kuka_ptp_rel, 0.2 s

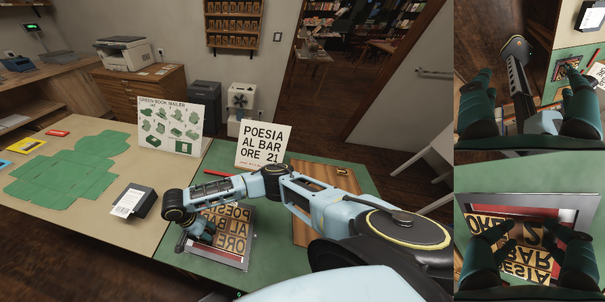R joints 55 15 -87 95 64 -102 31, 326 -35 38, -20 -24 -95, 61 73 -31, 44, tips 19 -31 131, 19 30 131, -19 30 131, -19 -30 131. L joints 94 119 -71 117 -57 109 -36, 245 434 349, 0 -39 -92, 72 -64 27, 112, tips 19 66 131, 19 -66 131, -19 -66 131, -19 66 131. Torso joints 801. Base. Camera 127 -32 654, 65 -30 -70, -42 -91 0

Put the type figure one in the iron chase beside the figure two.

R: PTP_REL {A1 0.11, A2 -0.31, A3 0.08, A4 -0.38, A5 0.08, A6 -0.07, A7 -0.10}
R: GRIP(45.0)
